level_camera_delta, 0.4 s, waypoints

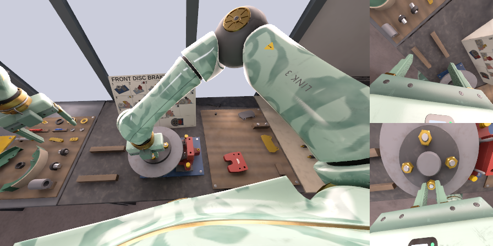R -127 467 182, 0 100 1, 99 0 16, 20. L -439 356 227, 0 100 0, 72 0 69, 89. Base. Head -12 54. Camera 602, 0 81 59, 100 0 0

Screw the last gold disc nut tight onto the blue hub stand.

R502501498500571499480 L500500500
